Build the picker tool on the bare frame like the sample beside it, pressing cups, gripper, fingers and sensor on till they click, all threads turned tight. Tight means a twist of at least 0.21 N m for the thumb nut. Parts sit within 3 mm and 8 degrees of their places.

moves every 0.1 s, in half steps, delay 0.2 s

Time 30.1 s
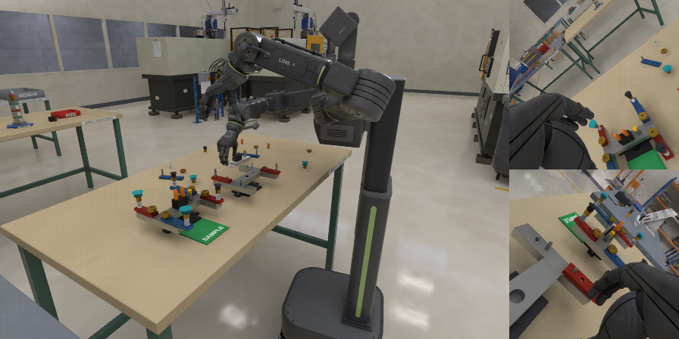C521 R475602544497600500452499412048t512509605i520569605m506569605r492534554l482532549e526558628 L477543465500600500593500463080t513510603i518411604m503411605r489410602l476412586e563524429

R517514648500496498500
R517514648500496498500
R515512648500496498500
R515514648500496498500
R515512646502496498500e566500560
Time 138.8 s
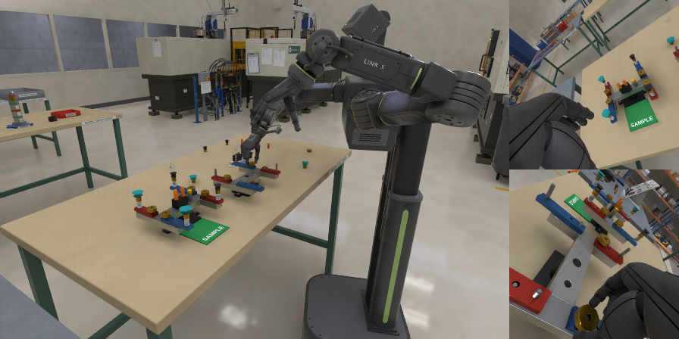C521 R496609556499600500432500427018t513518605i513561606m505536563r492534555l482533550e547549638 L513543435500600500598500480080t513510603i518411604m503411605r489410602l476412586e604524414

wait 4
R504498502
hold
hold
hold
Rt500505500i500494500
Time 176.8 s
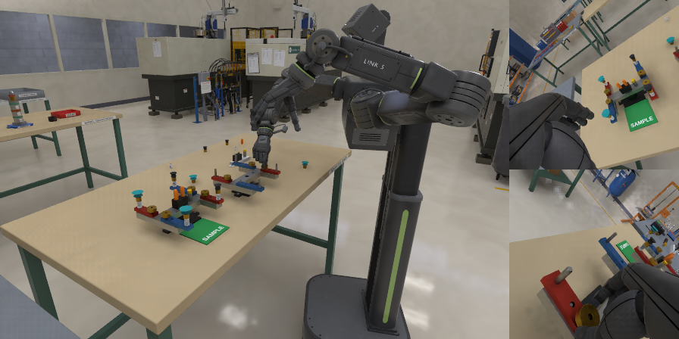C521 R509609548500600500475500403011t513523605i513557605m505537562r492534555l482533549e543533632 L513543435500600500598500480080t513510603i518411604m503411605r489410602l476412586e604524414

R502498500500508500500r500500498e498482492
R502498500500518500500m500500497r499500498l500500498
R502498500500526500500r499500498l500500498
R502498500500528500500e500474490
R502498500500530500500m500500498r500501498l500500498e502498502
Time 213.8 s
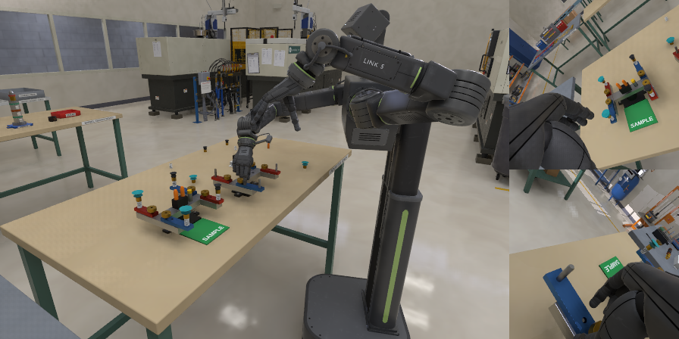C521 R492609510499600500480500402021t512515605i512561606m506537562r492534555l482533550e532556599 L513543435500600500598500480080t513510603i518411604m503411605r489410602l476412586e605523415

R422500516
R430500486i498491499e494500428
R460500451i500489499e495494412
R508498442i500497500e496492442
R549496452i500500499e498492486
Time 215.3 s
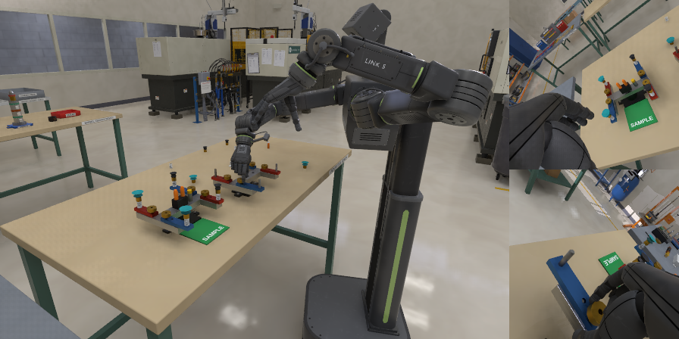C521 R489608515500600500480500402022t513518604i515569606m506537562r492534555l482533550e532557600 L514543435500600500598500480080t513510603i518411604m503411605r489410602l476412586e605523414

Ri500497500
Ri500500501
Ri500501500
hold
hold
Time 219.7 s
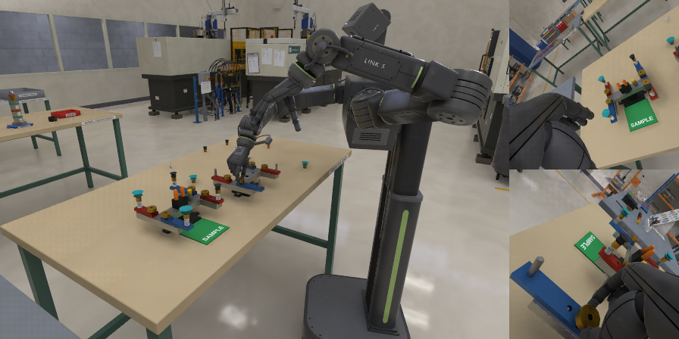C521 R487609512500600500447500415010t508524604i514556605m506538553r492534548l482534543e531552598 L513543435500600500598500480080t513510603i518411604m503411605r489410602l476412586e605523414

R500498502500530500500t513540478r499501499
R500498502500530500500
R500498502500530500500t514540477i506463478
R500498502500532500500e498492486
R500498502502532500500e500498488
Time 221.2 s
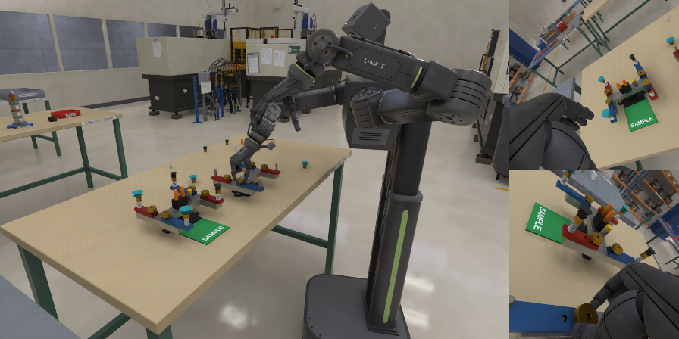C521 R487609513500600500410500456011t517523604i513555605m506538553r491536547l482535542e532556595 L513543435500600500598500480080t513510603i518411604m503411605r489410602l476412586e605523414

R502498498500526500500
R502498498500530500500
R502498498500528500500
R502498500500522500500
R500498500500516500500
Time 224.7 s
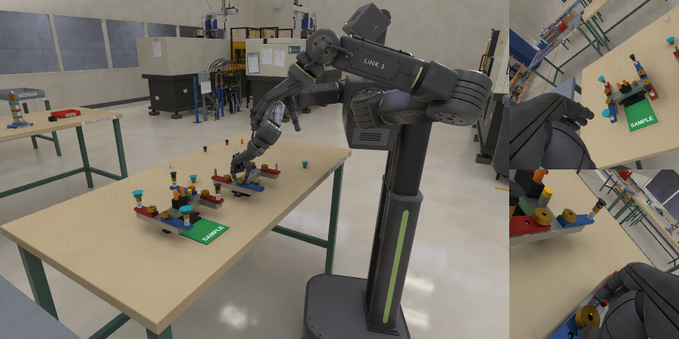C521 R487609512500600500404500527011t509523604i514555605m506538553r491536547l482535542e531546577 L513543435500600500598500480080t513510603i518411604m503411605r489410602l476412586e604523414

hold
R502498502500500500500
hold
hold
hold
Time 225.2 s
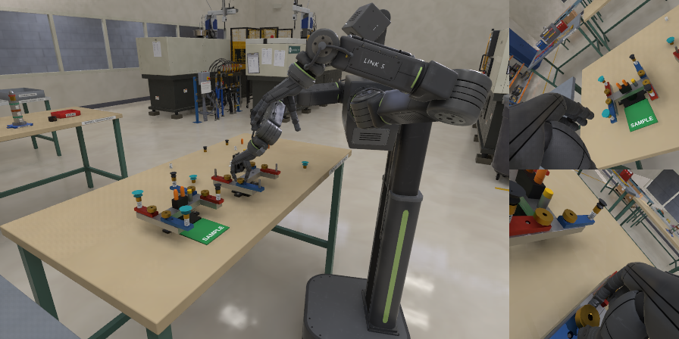C521 R487609512500600500403500526011t510523604i514556605m506538553r491536547l482535542e531546577 L513543435500600500598500480080t513510603i518411604m503411605r489410602l476412586e604523414

Rt516540477i507464480
Rt509521493i502482494
Rt499500500i500500501
Rt500499500i500501500
Rt501499500i500501500
Rt501499499i500502499
Rt501498500i500503500
Rt502492500i499508500m500499504r500498502l500499501
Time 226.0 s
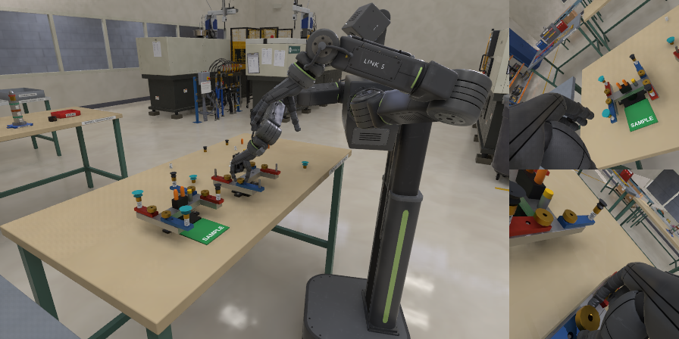C521 R487609512500600500403500526015t509520604i514558605m506538553r491536547l482535542e531546577 L513543435500600500598500480080t513510603i518411604m503411605r489410602l476412586e605523414

Rt502494500i499506500m500499506r500499505l500498504
Rt502497500i499503500m500499506r500499504l500499503
Ri499499500m499500505l501499505
Ri500499500r500500502
Rm500500502l501499503
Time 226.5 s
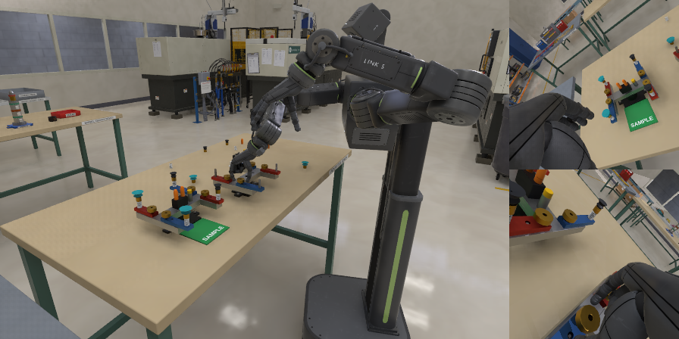C521 R487609512500600500404500526024t512514604i513565605m506537559r491534551l481533546e531546577 L513543435500600500598500480080t513510603i518411604m503411605r489410602l476412586e605523414

Rr500500502
Rm500500501r500500502l500500501
hold
Rr500500502
hold
hold
R504498502500502500500
R504498502500504500500
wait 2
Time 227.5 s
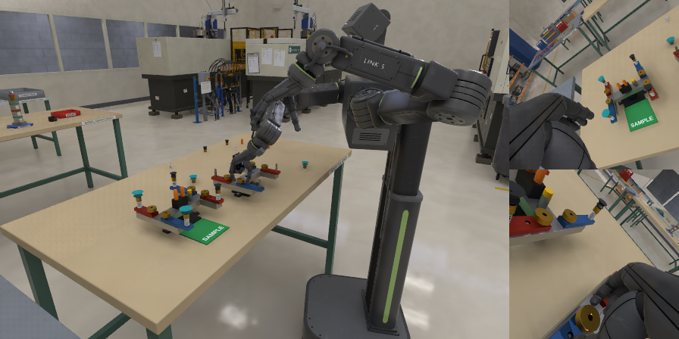C521 R487609512500600500404500527023t512514604i513564605m505537562r491534555l482533550e531546577 L513543435500600500598500480080t513510603i518411604m503411605r489410602l476412586e605523414

R502498500500498500500
R502498502500490500500
R502498502500478500500e499512522
R502498504500468500500e497522534
R502498504500460500500e497530542
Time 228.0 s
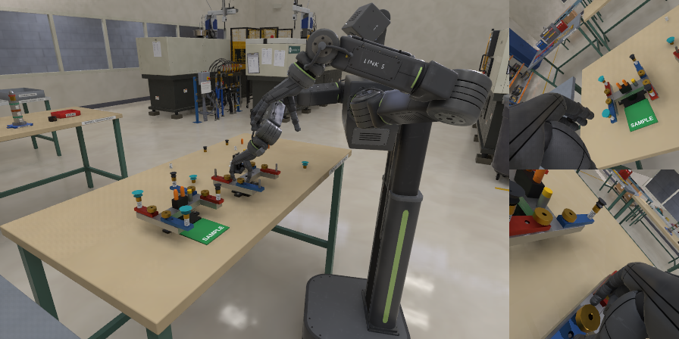C521 R487609512500600500404500527023t512514604i513564605m505537562r491534555l482533550e531546577 L513543435500600500598500480080t513510603i518411604m503411605r489410602l476412586e605523414

R502498504500456500500e497530540
R500498502500454500500e499530540
R500498502498454500500e501532540
R502498502498454500500e503534538
R502496502498454502500
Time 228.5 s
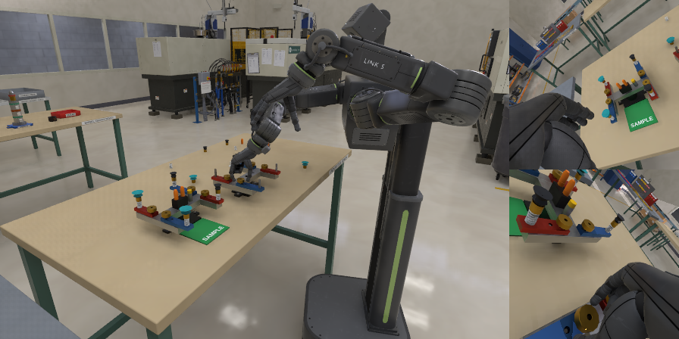C521 R487609512500600500400500499023t512514604i513564605m505537562r491534555l482533550e531551585 L513543435500600500598500480080t513510603i518411604m503411605r489410602l476412586e605523414

R502498502500454502500e505526532
R502498502500454500500e507528532
R502498502500454500500
R502498502498454500500
R502498502498454500500
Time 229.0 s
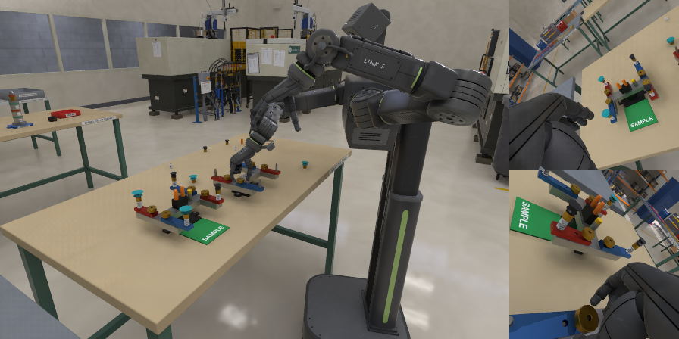C521 R487609512500600500406500466023t512514604i513564605m505537562r491534555l482533550e532557593 L513543435500600500598500480080t513510603i518411604m503411605r489410602l476412586e605523414

R502498502498454500500
R502498502500454500500
R500496502500454500500
R500496500500454500500
R502496502498452500500
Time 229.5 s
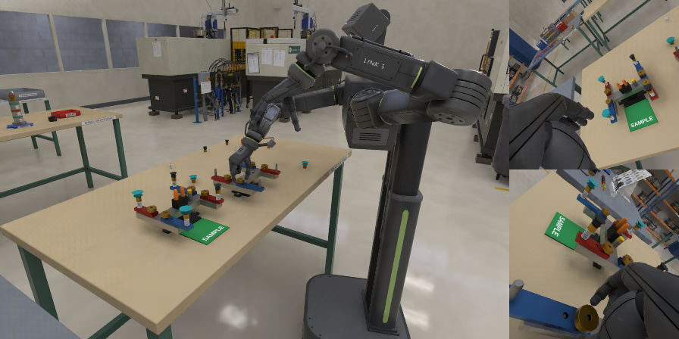C521 R487609512500600500420500440023t512514604i513564605m505537562r491534555l482533550e532558598 L513543435500600500598500480080t513510603i518411604m503411605r489410602l476412586e605523414

R502498502498452500500
R502498502500454500500
R502498502500454502500
R502498502500454502500e500504488
R502498502500454500500
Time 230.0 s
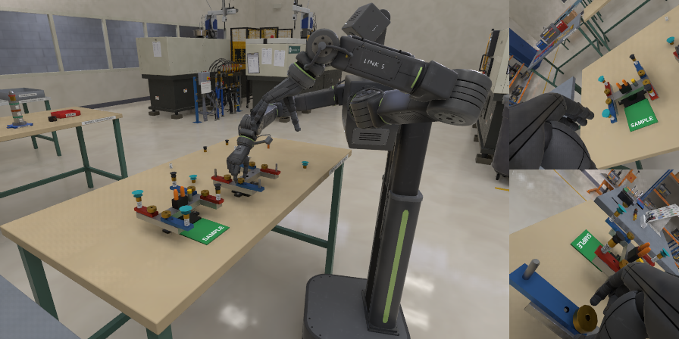C521 R487608512500600500445500416023t512514604i513564605m505537562r491534555l482533550e532558599 L513543435500600500598500480080t513510603i518411604m503411605r489410602l476412586e605523414

R502498502500460500500
R504498500498468500500
hold
hold
hold
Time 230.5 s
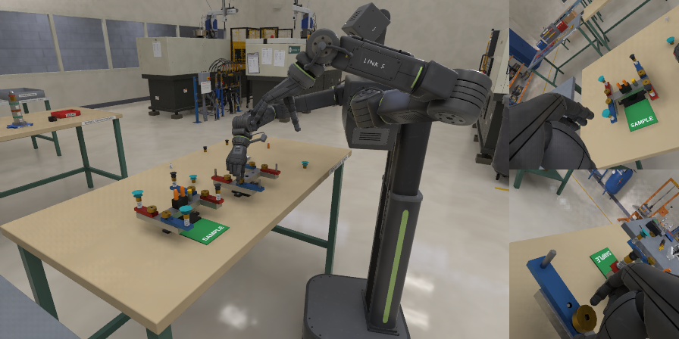C521 R487608512500600500476500403023t512514604i513564605m505537562r491534555l482533550e533559596 L513543435500600500598500480080t513510603i518411604m503411605r489410602l476412586e605523414

hold
R502500502500508500500
R502500502502516500500
R502502502500526500500
R504500502500532500500
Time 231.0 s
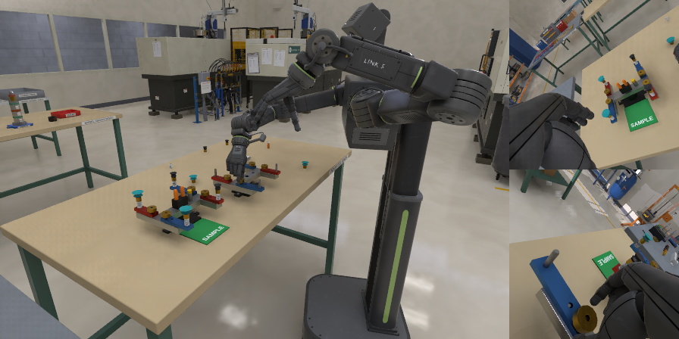C521 R487608512500600499479499402023t512514604i513564605m505537562r491534555l482533550e533560596 L513543435500600500598500480080t513510603i518411604m503411605r489410602l476412586e605523414

R504502504500530500500
R504500502500524500500e498484508
hold
hold
hold
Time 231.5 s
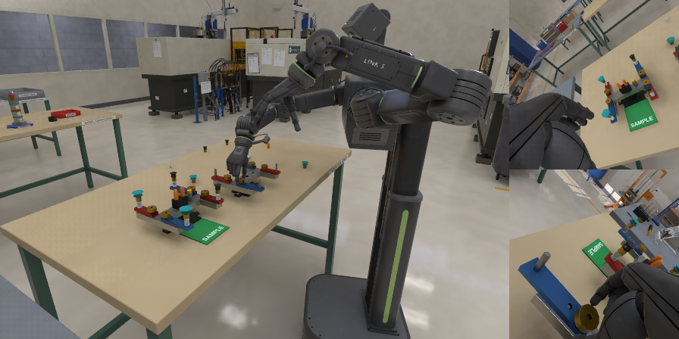C521 R487609512500600500459500409023t512514604i513564605m505537562r491534555l482533550e532558598 L513543435500600500598500480080t513510603i518411604m503411605r489410602l476412586e605523414

hold
Rt501502500i500498500
Rt501505500i500496500
Ri500496500
Rt500504500i500496500
Rt500503500i500496500
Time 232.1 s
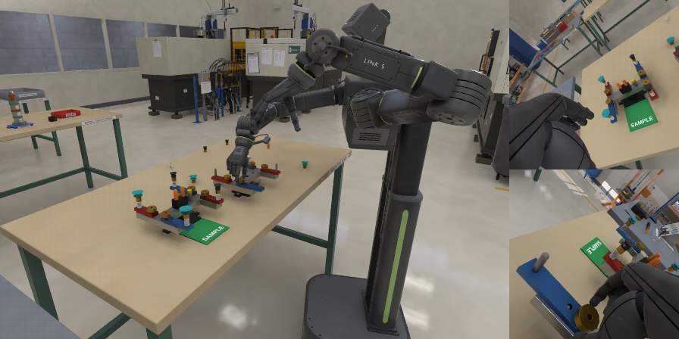C521 R487609512500600500458500409019t513517604i513561605m505537562r491534555l482533550e532557598 L513543435500600500598500480080t513510603i518411604m503411605r489410602l476412586e605523414

Rt500503500i500496500
Rt500503500i500496500
Rt500505499i500494499
Rt502521493i503478492m500500498r500500498l500500499
Rt504535484i506466482m500500497l501500498
R502498502500502500500t505539480i508463478r500500497
R502498502500510500500t505539479i508462477m500500497l501501498
R502498502500520502500t504539479r500500498l501500498
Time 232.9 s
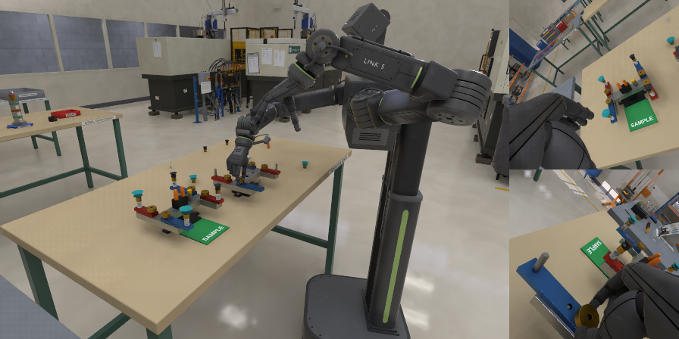C521 R487609512500600500458500409011t514522604i513556605m505537560r491534554l482533548e532557598 L513543435500600500598500480080t513510603i518411604m503411605r489410602l476412586e605523414

R502498502500526502500m500500497r500500498l500500498
R502498502500530500500r500500498l500500498
R502498502500530500500
R502498502500530500500m500500498r500500498l500501498
R500498502500530500500
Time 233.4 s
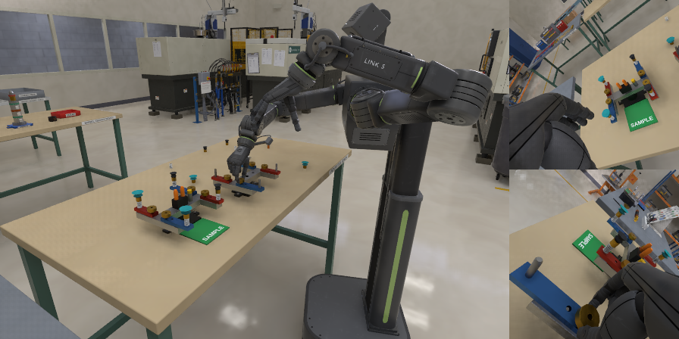C521 R487609512500600500444500417010t511523604i513556605m505537556r492534551l482533545e532556599 L513543435500600500598500480080t513510603i518411604m503411605r489410602l476412586e605523414

R500498502500530500500
R500498502500530500500t511538479m500501498r500501498l500501499
R500498502500532500500
R500498504500532500500
R500498504500532502500
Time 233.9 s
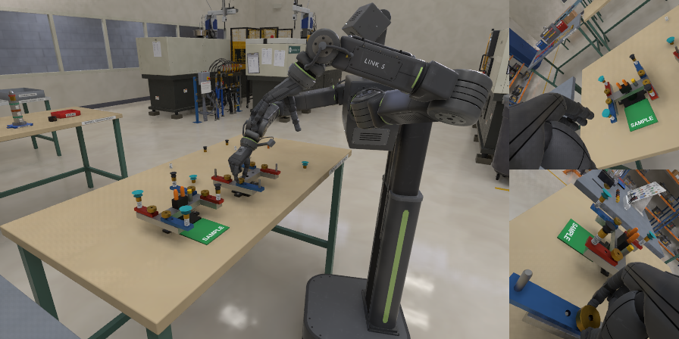C521 R487609512500600500430500429010t507523603i514555605m505537554r492534548l482534544e532556598 L513543435500600500598500480080t513510603i518411604m503411605r489410602l476412586e605523414

R500498504500530502500t515538479i506463478r500501499
R500498504500530500500
R500498504500524500500
R500498504500520500500t518538478r500501500
R500498504502514500500
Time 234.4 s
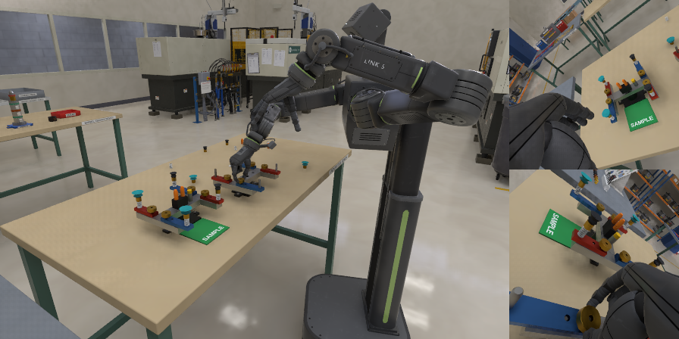C521 R487609512500600499415500447010t504524603i515555605m505538553r492535547l482535543e532557596 L513543435500600500598500480080t513510603i518411604m503411605r489410602l476412586e605523414

R500498506502512500500t520539478
R500498504502512500500
R502498502500498500500
Rt521539477i506464478
hold
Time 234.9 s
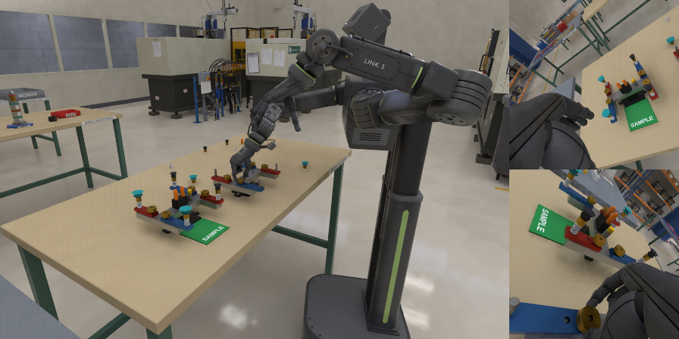C521 R487609512500600500411500455009t504524603i516555605m505538553r492536547l482535543e532557595 L513543435500600500598500480080t513510603i518411604m503411605r489410602l476412586e605523414

hold
hold
Rt513522492i502479492
Rt500501500i501500500
Rt500499500i499501500
Rt500498500i498502500
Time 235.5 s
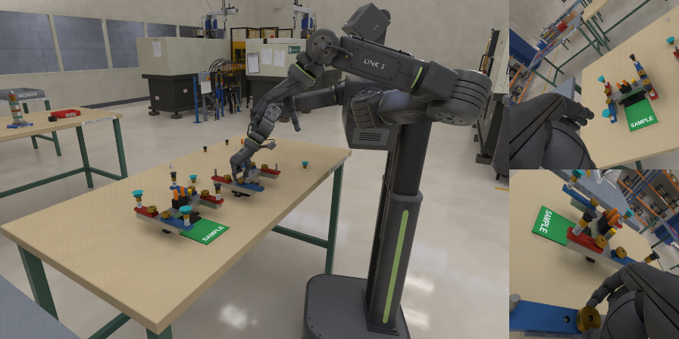C521 R487609512500600500412500452010t505523603i517555605m505538553r492536547l482535543e532557595 L513543435500600500598500480080t513510603i518411604m503411605r489410602l476412586e605523414

Rt501498500i499501500
Rt501498500i500502500
Rt504491500i499508500m500499503r500498502l500500501
Rt506493501i498508500m500499506r500497503l500498505
Rt506496501i498505500m500499506r500500504l500499503
Rt504500501i498500500m500500505r500500503
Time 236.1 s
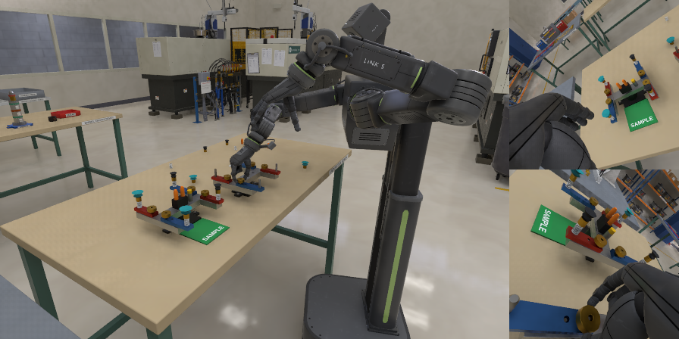C521 R487609512500600500412500452018t505518603i515561605m505537554r492536547l482535543e532557595 L513543435500600500598500480080t513510603i518411604m503411605r489410602l476412586e605523414

Ri499498500m500500504r500500502l500500501
Rt502501500r500500502
Rr500500502
Rr500500503l501499503
hold
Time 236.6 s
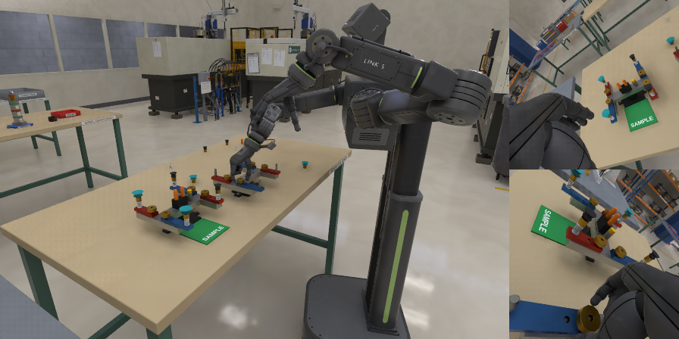C521 R487609512500600500412500453023t512515604i513564605m505536562r492534552l481533547e532557595 L513543435500600500598500480080t513510603i518411604m503411605r489410602l476412586e605523414

hold
R502476502t500494500i500506500
R502450502t500493500i500507500
R502422502
R504408502
R504414502e494452500
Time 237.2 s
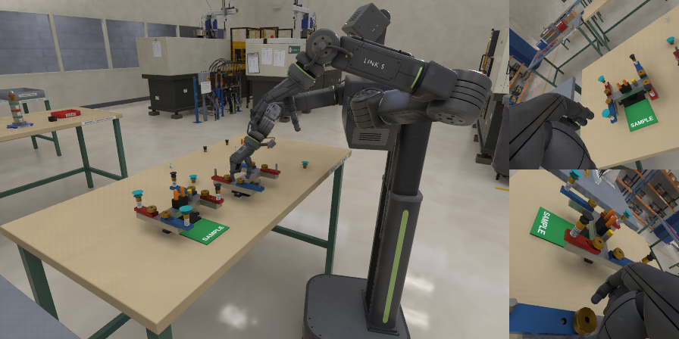C521 R487606512500600500412500453029t513511604i513568605m505536562r492534555l482532550e532556595 L513543435500600500598500480080t513510603i518411604m503411605r489410602l476412586e605523414

R504430502e496460500
R502458502e498474500
R502478502
hold
hold
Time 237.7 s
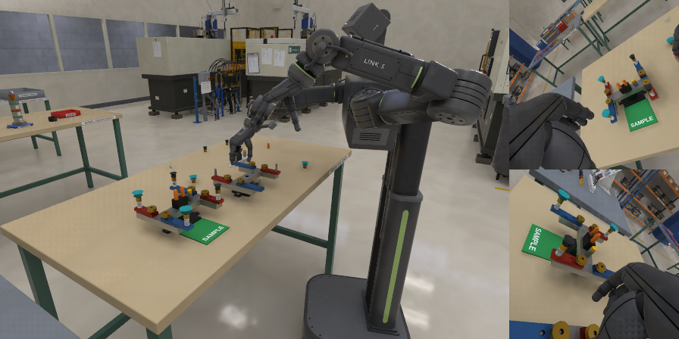C521 R487591512500600500412500452032t513508604i513571605m505536562r492534555l482532550e531547596 L513543435500600500598500480080t513510603i518411604m503411605r489410602l476412586e605523414

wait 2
Rt500498501i501503501m500500504
Rt500492501i503509501m499504519
Rt500486500i505514500m499521536
Rt500485499i506514499m500541536
Rt500489498m501544523
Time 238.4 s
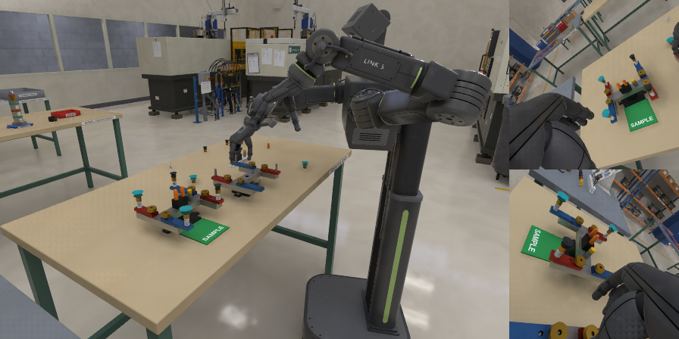C521 R487590512500600500412500453037t512505605i514575606m505536569r492534555l482532550e531547596 L513543435500600500598500480080t513510603i518411604m503411605r489410602l476412586e605523414

Ri502504499m501531506
Rm501517500
hold
hold
R502500506t500502501i500499500m500499500
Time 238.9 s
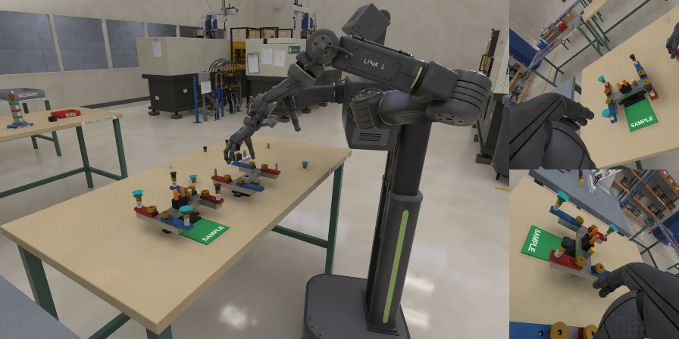C521 R487590512500600500412500453081t512490603i519588605m505586605r492534555l482532550e531547596 L513543435500600500598500480080t513510603i518411604m503411605r489410602l476412586e605523414

R499504534498502500500t500510501i500494501m500493500
R496510566500506500500t500516501i500489501m500488500
R491514604500510500500t500511501i501486501m500488500
R490518626500512500500i501488500m500488500e523510601
R488520638500514500500t501502499i500489500m500488500e529506605
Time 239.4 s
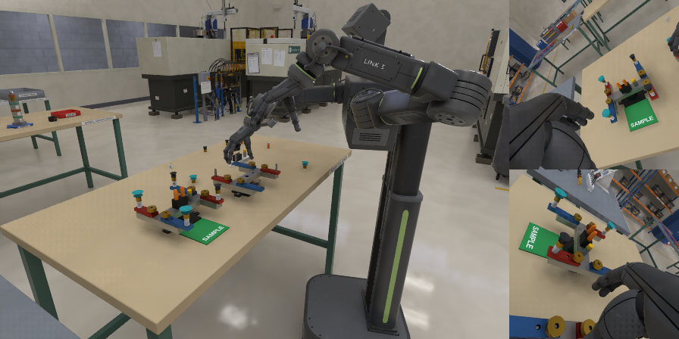C521 R487591516500600499411500453073t512497604i519582605m506582605r492534555l482532550e531548600 L513543435500600500598500480080t513510603i518411604m503411605r489410602l476412586e605523414

R490522640500514500500t500502498i500496500m500495500e537506607
R490522640500514500500t500506499i500495500m500495500e543506603
R488522640500514500500t500502500i500499500m500499500
R488522640500514500500t500509500i499493499m500492499r500500499l500501499
R488522642502512500500t500501500i500499500m500498500r500499500l500501500
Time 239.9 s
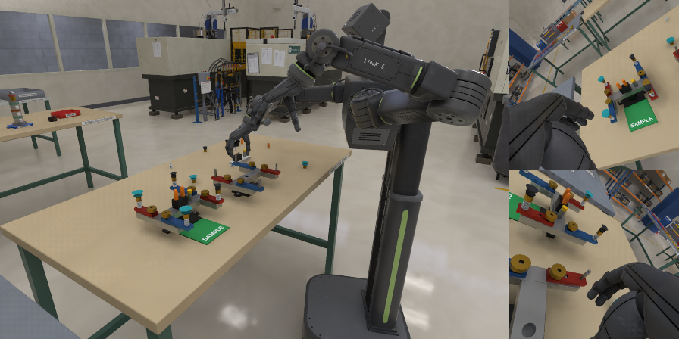C521 R484595543500600499407499462049t513507605i520568606m505568605r492534555l482532550e538550622 L513543435500600500598500480080t513510603i518411604m503411605r489410602l476412586e605523414

R488522642502512498500t500504500
R488520642502514498500r500500501l500500501e560498574
R488520642500514500500
R488522640500514500500m500501500
R488522642500514500500
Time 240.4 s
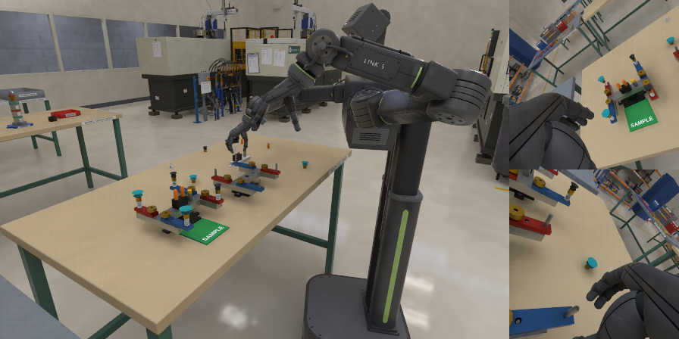C521 R481600573500600499404500471040t513512605i520566606m505565605r492533555l482533550e550551640 L513543435500600500598500480080t513510603i518411604m503411605r489410602l476412586e605523414

R488522642500514500500
R488522642502514500500
R488522640502514500500e545496533
R488522640502514500500
R488522640500514500500
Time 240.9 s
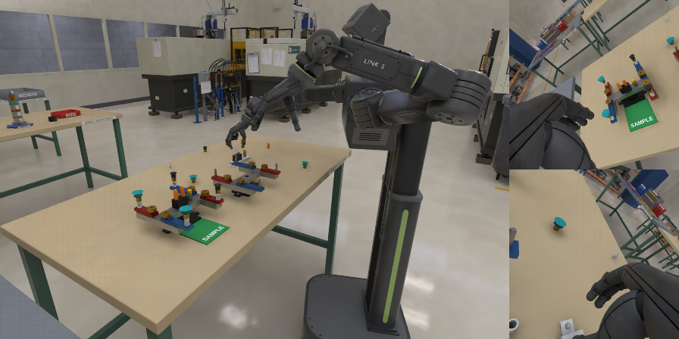C521 R478605602500600499402500481040t513513605i520566606m506566605r492534556l482533550e562552652 L513543435500600500598500480080t513510603i518411604m503411605r489410602l476412586e605523414

R488522642500514500500
R488522642500514502500
R488520642502514502500
R488522640502514502500
R488522640502514500500e498506496
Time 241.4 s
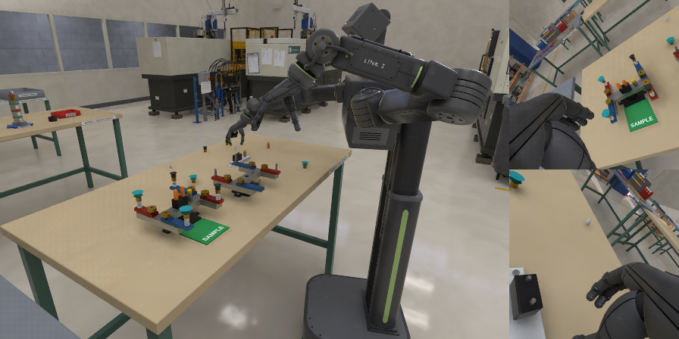C521 R476610632501600499400500490040t513513605i520566606m506566605r492534556l482533550e569552656 L513543435500600500598500480080t513510603i518411604m503411605r489410602l476412586e605523414

R488522636502514500500
R492518618502512500500
R493512590502510502500
R498508554
hold
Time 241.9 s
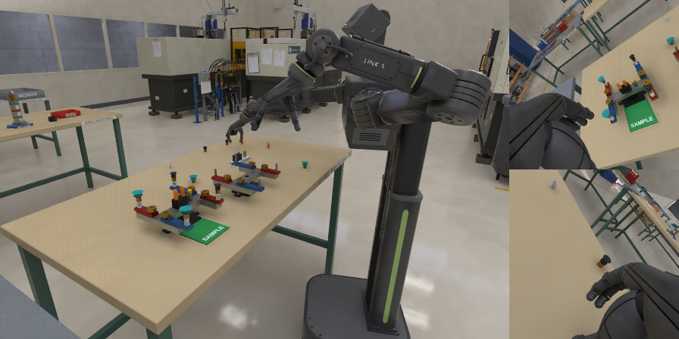C521 R473614658501600500400501499040t513513605i520566606m506566605r492534556l482533550e569555656 L513543435500600500598500480080t513510603i518411604m503411605r489410602l476412586e605523414

R500500508
R502498502500500500500
hold
hold
hold
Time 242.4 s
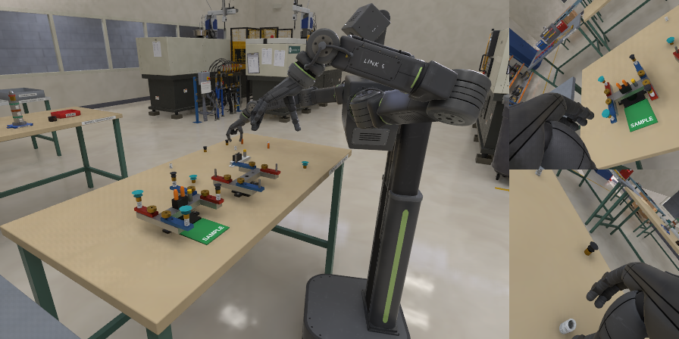C521 R473615668500600500400500503040t513513605i520566606m506566605r492534556l482533550e567556654 L513543435500600500598500480080t513510603i518411604m503411605r489410602l476412586e605523414

R502514498t500506500i500494500m500495500
R502530498
R502544498i500494500m500495500
R502546498t500505500i500494500m500495500
R502538498t500505500i500494500m500495500
